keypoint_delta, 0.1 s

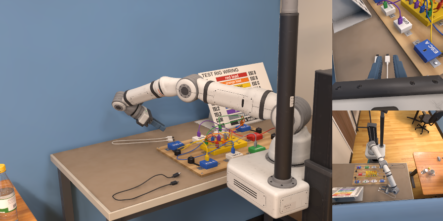R -42 679 1956, 77 61 15, 14 7 -99, 24. Base. Camera 1576, -1 29 96, 100 3 0

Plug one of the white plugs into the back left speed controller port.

R500522508498502499502497499 B500500500
